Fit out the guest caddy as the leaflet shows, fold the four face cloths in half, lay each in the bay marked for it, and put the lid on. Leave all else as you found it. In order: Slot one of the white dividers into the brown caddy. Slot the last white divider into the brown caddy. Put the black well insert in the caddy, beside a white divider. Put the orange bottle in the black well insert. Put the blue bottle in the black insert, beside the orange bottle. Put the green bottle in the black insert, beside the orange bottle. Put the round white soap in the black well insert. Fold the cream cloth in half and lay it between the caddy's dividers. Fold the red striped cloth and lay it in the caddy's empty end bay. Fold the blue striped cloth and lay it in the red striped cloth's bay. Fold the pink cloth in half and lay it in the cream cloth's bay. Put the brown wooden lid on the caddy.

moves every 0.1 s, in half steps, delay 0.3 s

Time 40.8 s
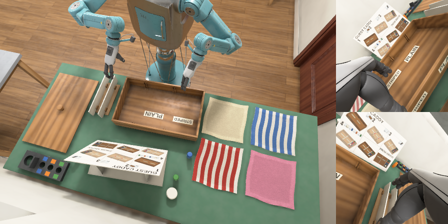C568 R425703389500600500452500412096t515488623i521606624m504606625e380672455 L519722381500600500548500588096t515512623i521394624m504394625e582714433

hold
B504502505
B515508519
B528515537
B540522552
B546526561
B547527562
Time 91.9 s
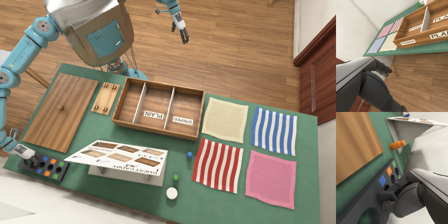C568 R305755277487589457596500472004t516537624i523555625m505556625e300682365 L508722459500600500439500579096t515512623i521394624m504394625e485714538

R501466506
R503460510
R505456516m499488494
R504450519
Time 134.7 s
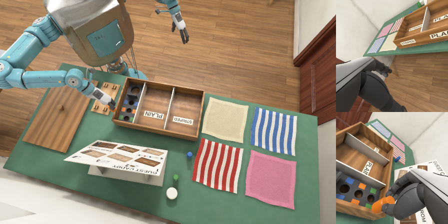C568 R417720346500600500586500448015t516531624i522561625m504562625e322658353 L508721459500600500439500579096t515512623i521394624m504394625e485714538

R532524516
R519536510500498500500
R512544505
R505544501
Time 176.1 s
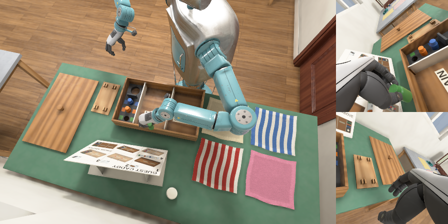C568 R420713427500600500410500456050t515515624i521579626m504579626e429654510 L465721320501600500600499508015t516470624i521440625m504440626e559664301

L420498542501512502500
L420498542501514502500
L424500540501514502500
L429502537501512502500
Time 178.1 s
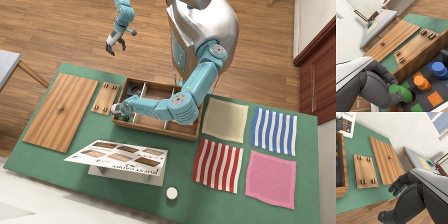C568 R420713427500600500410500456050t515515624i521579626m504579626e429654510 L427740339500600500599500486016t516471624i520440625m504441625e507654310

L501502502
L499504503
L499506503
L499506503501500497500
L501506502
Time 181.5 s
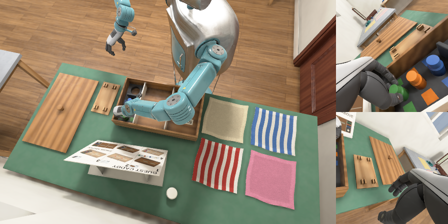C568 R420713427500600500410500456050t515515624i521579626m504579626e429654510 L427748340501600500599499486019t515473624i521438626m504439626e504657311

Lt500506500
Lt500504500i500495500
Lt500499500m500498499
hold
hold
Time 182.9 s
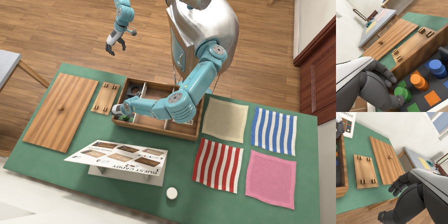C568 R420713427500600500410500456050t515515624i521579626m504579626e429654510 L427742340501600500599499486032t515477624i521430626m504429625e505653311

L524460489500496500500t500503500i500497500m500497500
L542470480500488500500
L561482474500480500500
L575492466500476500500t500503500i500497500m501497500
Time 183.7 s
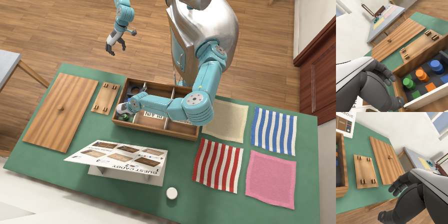C568 R420713427500600500410500456050t515515624i521579626m504579626e429654510 L440729334501600500600499498039t515480624i521426625m504426625e522647306

L588498456500474500500t500502500i500498500m500498500
L589498453499478498500t500505500i500495500m500495500
L586500453499484498500t500502500i500498500m500498500e624630523
L585502451499490498500t500505500i500495500m500495500e614638545
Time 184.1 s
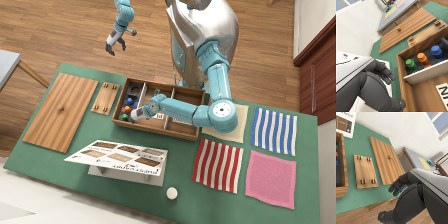C568 R420713427500600500410500456050t515515624i521579626m504579626e429654510 L458728326499600501599500517048t515485624i521422625m504422625e545655301

L585504447499492498500t500502500i500498500m500498500e599620560
L584504445499494498500t500505500i500495500m500496500
L584504442501494497500t500502500i500498500m500498500
L583504440501494497500t500505500i500496500m500496500
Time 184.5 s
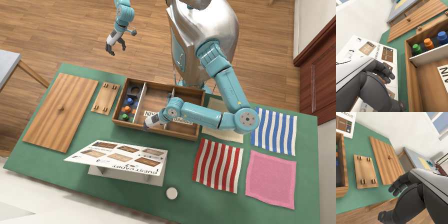C568 R420713427500600500410500456050t515515624i521579626m504579626e429654510 L476727317499600500596501529056t515488624i521418625m504418625e571680306

L582504441499492498500t500502500i500499500m500498500
L574504441498492497500t500505500i500496500m500495500
L565504441499494498500t500502500i500498500m500498500
L555506439499494498500t500505500i500495500m500495500
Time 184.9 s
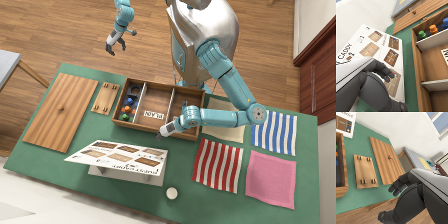C568 R420713427500600500410500456050t515515624i521579626m504579626e429654510 L493728306499600501594501534063t515492624i521414625m504414625e586697320

L545510437499494498500
L531510434498498501500
L517512430e496492489
L505514425499502503500e486486476
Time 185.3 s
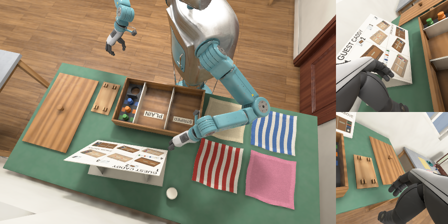C568 R420713427500600500410500456050t515515624i521579626m504579626e429654510 L507729293499600500592501539071t515496624i521410625m504410625e593701329

L494518422499504503500
L486518420498504504500
L480520421i500499500
L476520422497502502500
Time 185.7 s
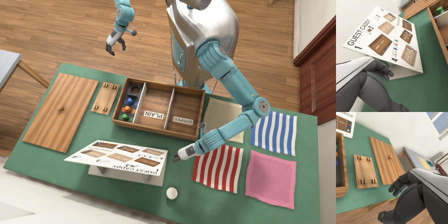C568 R420713427500600500410500456050t515515624i521579626m504579626e429654510 L511732279498600500592502539076t515499624i521408625m504407625e592700327

L476520422498504504500
L477520423498504504500
L477518428498502504500m500499500
L477518440498502504500
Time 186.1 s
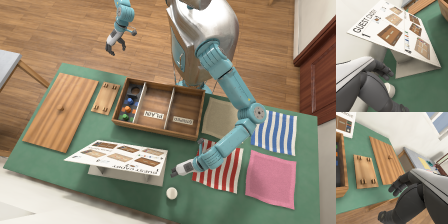C568 R420713427500600500410500456050t515515624i521579626m504579626e429654510 L508736263496600500593504536077t515499624i521407625m504407625e584697318

L479518452
L479522464
L478524469498500501500
L479524475
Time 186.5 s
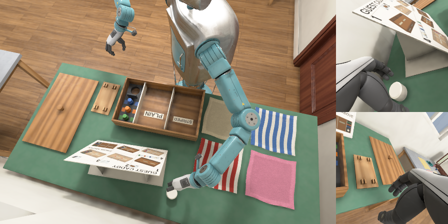C568 R420713427500600500410500456050t515515624i521579626m504579626e429654510 L503740248494600499594506534077t515499624i521407625m504407625e574692310

L482520480e467502491
L485520486e472506495
L486516487
L486516492
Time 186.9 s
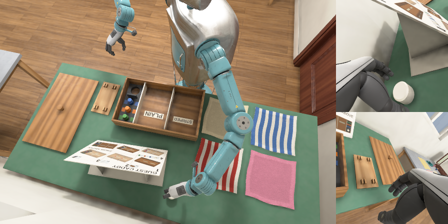C568 R420713427500600500410500456050t515515624i521579626m504579626e429654510 L499744241493600498594507534077t515499624i521407625m504407625e565689306

L488512491
L491510492
L492508493
hold
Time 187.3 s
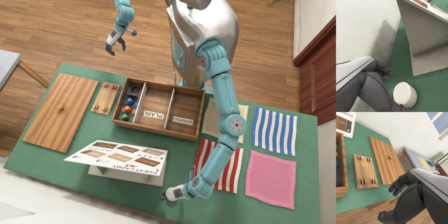C568 R420713427500600500410500456050t515515624i521579626m504579626e429654510 L496748239493600498594507534077t515499624i521407625m504407625e559692305

hold
hold
hold
Le499508503
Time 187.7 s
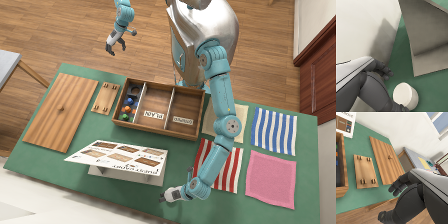C568 R420713427500600500410500456050t515515624i521579626m504579626e429654510 L494750237493600498594507534077t515499624i521407625m504407625e556694305

Le494518506
Le491524508
Le489526509
hold
hold
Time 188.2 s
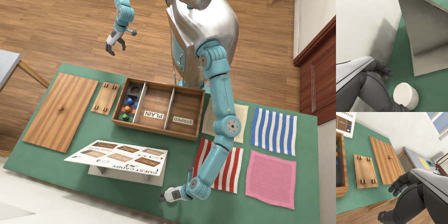C568 R420713427500600500410500456050t515515624i521579626m504579626e429654510 L494749237493600498594507534077t515499624i521407625m504407625e555695305

hold
L500506500i500501500m500501500
L500514500t501498500i500502500m500503500
L500520500t501495500i500503500m500502500
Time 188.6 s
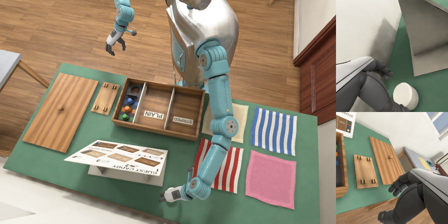C568 R420713427500600500410500456050t515515624i521579626m504579626e429654510 L494749237493600498594507534077t515499624i521407625m504407625e554699306

L500520500499500498500t500498500m500502500
L500520500t500496500i500504500m500502500
L500520500t500491500i500507500m500505500
L500520500t500498500i500501500m500501500
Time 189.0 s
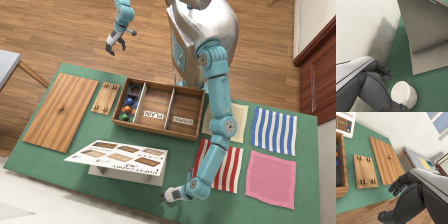C568 R420713427500600500410500456050t515515624i521579626m504579626e429654510 L494752237493600498594507534072t515496624i521409625m504409625e553699306

L500516500t500501500i500499500m500501500
L500510500
L500504500
hold
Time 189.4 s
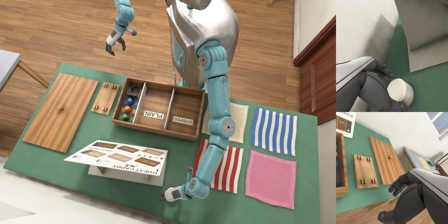C568 R420713427500600500410500456050t515515624i521579626m504579626e429654510 L494756237494600498594507534064t515491624i521413625m504412625e551701307

hold
Lt500495500i500506500m500505500
hold
Lt500495500m500505500
Lt500496500i500505500m500505500
Lt500496500i500505500m500505500
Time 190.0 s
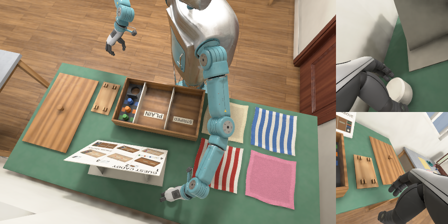C568 R420713427500600500410500456050t515515624i521579626m504579626e429654510 L494757237494600498594507534067t515494624i521413625m504412625e551701307

Lt500496500i500505500m500505500
Lt500501500i500501500m500505500
Lm500501500
Lt501489499i500507499m500502499
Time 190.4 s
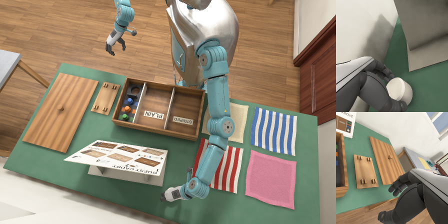C568 R420713427500600500410500456050t515515624i521579626m504579626e429654510 L494757237494600498594507534054t515488624i521420625m504419625e551701307

Lt501476496i500514498m500505499
Lt502468493i500520496m500510498
hold
Lt502470493i499522495m500513497
hold
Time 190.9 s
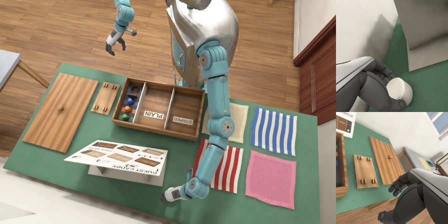C568 R420713427500600500410500456050t515515624i521579626m504579626e429654510 L494757237494600498594507534049t515486624i521422625m504421625e551701307

Li499521496
Lt503469493
hold
hold
L504494502
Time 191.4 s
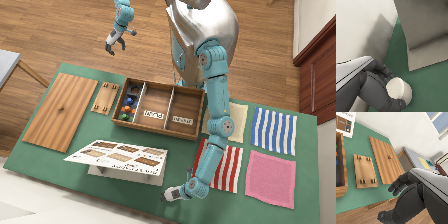C568 R420713427500600500410500456050t515515624i521579626m504579626e429654510 L494757237494600498594507534048t515486624i522423625m504422625e551701307

L505488504
L507482505
L508480507
L509476508
L509474508
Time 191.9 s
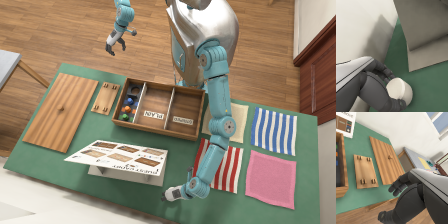C568 R420713427500600500410500456050t515515624i521579626m504579626e429654510 L495756238494600498594507534048t515486624i522423625m504422625e552701307

L511468512
L514466517
L518466527
L518468536
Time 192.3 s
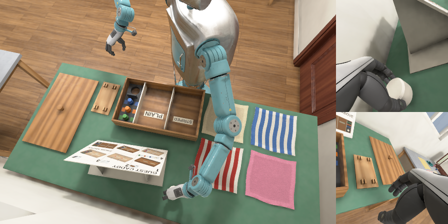C568 R420713427500600500410500456050t515515624i521579626m504579626e429654510 L497751239494600498594507534048t515486624i522423625m504422625e558700307

L520472551
L523476563
L526478573
L527478579
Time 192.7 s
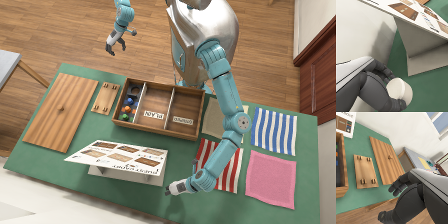C568 R420713427500600500410500456050t515515624i521579626m504579626e429654510 L500744246494600497594507534048t515486624i522423625m504422625e567697309

L528476581
L528476581500500500500
L524478581
L516480581
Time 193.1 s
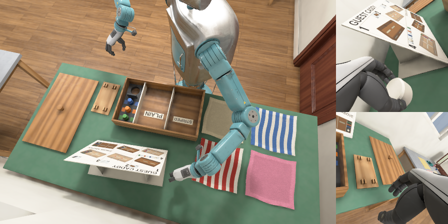C568 R420713427500600500410500456050t515515624i521579626m504579626e429654510 L505739261494600497594507534048t515486624i522423625m504422625e580701317

L506484578
L495486575
L482488573503502501500
L471490570503504501500
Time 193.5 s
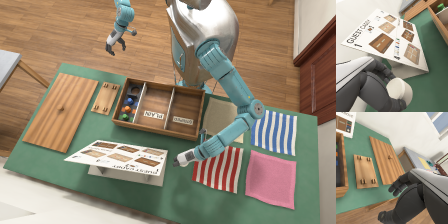C568 R420713427500600500410500456050t515515624i521579626m504579626e429654510 L510734277494600496594507534048t515486624i522423625m504422625e589706328

L457492566
L447492565500504500500
L442494563500506500500
L437496562
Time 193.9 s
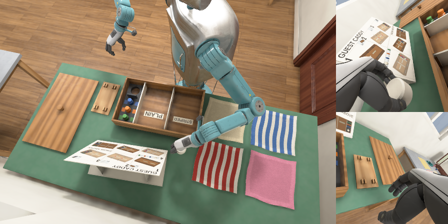C568 R420713427500600500410500456050t515515624i521579626m504579626e429654510 L505732292493600497594507533048t515486624i522423625m504422625e591708332

L437496562501504502500
L437496562501504502500
L439496563501506502500
L439496563
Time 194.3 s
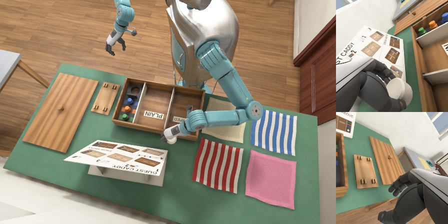C568 R420713427500600500410500456050t515515624i521579626m504579626e429654510 L493731305494600497595507530048t515486624i522423625m504422625e587707327

L442496563500504500500e443460445
L446496566500504500500i498520496m501511498
L450498566
L453498562501500502500e423506475
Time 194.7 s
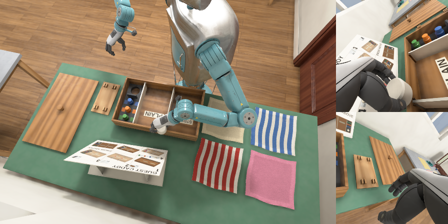C568 R420713427500600500410500456050t515515624i521579626m504579626e429654510 L480731318493600498596507527048t515486624i522423625m504422625e578704318

L454498564501498502500e415554501
L451500572503498501500
L453500575
L455500574500498500500
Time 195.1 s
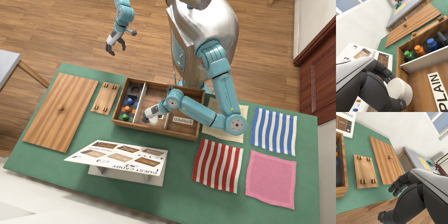C568 R420713427500600500410500456050t515515624i521579626m504579626e429654510 L470730331493600497596507527048t515486624i520422625m504422625e564698308

L458498575
L458498575501498502500
L458500575501498502500
L460500574500498500500
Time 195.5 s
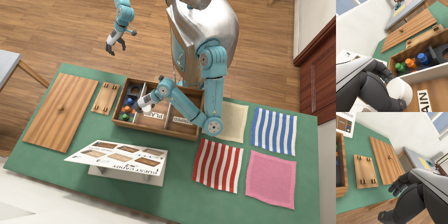C568 R420713427500600500410500456050t515515624i521579626m504579626e429654510 L460731346493600498596507528048t515486624i520422625m504422625e543713314

L461500573500498500500
L462500570500498500500
L465502567500498500500
L466500561500498500500
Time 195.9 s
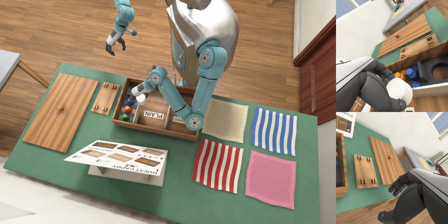C568 R420713427500600500410500456050t515515624i521579626m504579626e429654510 L451730362493600498595507530048t515486624i520422625m504422625e524722324

L469500555500498500500
L473500550
L477500544
L478500538501498502500
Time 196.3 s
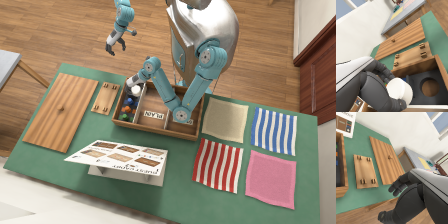C568 R420713427500600500410500456050t515515624i521579626m504579626e429654510 L444731375493600497595507532048t515486624i520423625m504422625e510724335

L481500532
L485500527
L491498517
L498498508500500500500
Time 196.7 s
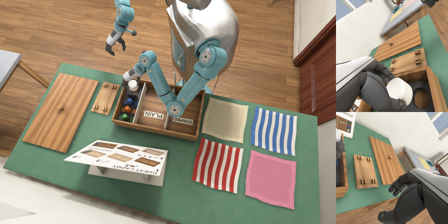C568 R420713427500600500410500456050t515515624i521579626m504579626e429654510 L439731384493600497594507533048t515486624i520423625m504422625e503725343

L500500500
hold
hold
Le492488486
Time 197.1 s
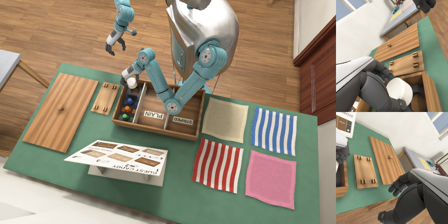C568 R420713427500600500410500456050t515515624i521579626m504579626e429654510 L437731387493600497594507533048t515486624i520423625m504422625e500725346

Le484468468
Le478452455
L500498500e477444453
Le477440456
Le477438460
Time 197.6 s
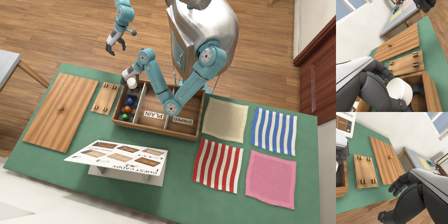C568 R420713427500600500410500456050t515515624i521579626m504579626e429654510 L437731387493600497594508533048t515486624i520423625m504422625e499722343

Le484452472
hold
hold
hold
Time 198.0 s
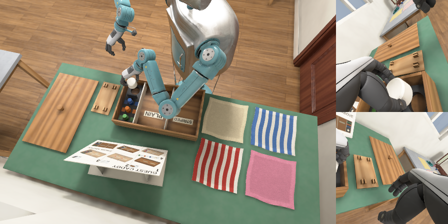C568 R420713427500600500410500456050t515515624i521579626m504579626e429654510 L437731386493600497594508533048t515486624i520423625m504422625e494710334

hold
L500502500
L500504500497500499500
L500506500
L501504502498500501500
L503506501
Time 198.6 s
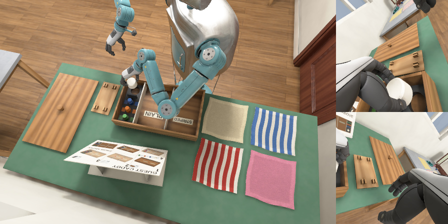C568 R420713427500600500410500456050t515515624i521579626m504579626e429654510 L437731387493600497594507533048t515486624i520423625m504422625e493707332

L502510499
L500512500
L500512500
L500510500t501469493i500521496
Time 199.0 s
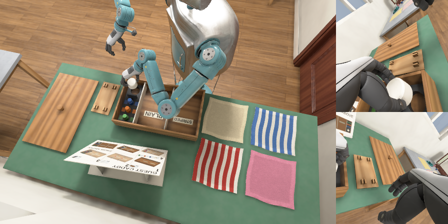C568 R420713427500600500410500456050t515515624i521579626m504579626e429654510 L438732387493600496594508533048t515486624i520423625m504422625e493708333

L500510500
L500512500
L500512500
L500512500
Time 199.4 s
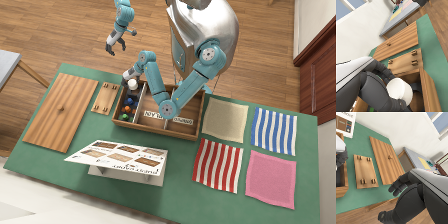C568 R420713427500600500410500456050t515515624i521579626m504579626e429654510 L438735387493600496594508533048t515486624i520423625m504422625e494709332

L500510500
L500512500
L500512500
L500512500
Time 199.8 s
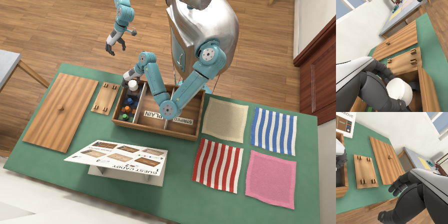C568 R420713427500600500410500456050t515515624i521579626m504579626e429654510 L438737387493600496594508533048t514486624i521423625m504422625e495710333

L500510500t503469493m500511497
L500510500
L500510500
L500512500
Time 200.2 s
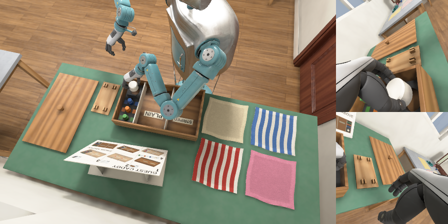C568 R420713427500600500410500456050t515515624i521579626m504579626e429654510 L438740387493600496594508533048t514486624i521423625m504422625e496711333

L500512500
L501512502
L501510502e499498498
L500510500
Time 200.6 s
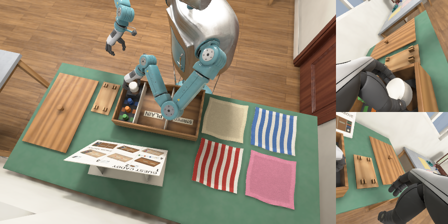C568 R420713427500600500410500456050t515515624i521579626m504579626e429654510 L438742386493600496594508533048t514486624i521423625m504422625e497712332

L499510498
L500512500t504468493
L500512500
L500512500
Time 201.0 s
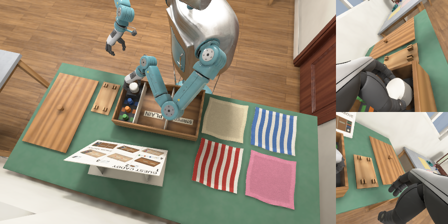C568 R420713427500600500410500456050t515515624i521579626m504579626e429654510 L438744387493600496594508533048t514486624i521423625m504422625e497712332

L500510500
L500506500
hold
hold
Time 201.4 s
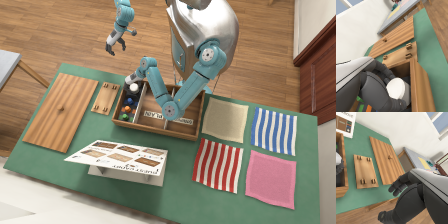C568 R420713427500600500410500456050t515515624i521579626m504579626e429654510 L438747387493600496594508533048t515486624i521423625m504423625e498713332

L500500500
L500502500
L500504500
L500506500
L500506500
